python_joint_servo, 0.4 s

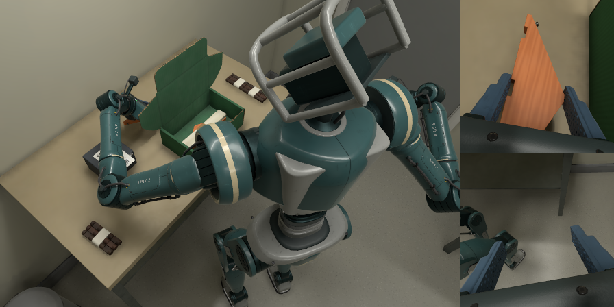R joints -51 26 69 138 -83 93 -53, 198 -378 140, 44 44 -79, 71 -70 1, 80. L joints 27 49 -21 85 -92 71 -55, 530 294 66, 33 -61 -72, -88 -48 0, 63. Torso joints 439. Base. Camera -313 366 973, 51 -24 -82, -36 -93 5
right.servo_j([-0.883, 0.449, 1.206, 2.415, -1.455, 1.615, -0.922])
right.gripper.move(0.080)
left.servo_j([0.478, 0.847, -0.364, 1.482, -1.609, 1.236, -0.965])
left.gripper.move(0.063)
torso.move(0.439)
base.move(0.000, 0.000, 0.000)

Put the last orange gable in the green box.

left.servo_j([0.435, 0.921, -0.310, 1.518, -1.543, 1.261, -0.981])
left.gripper.move(0.045)
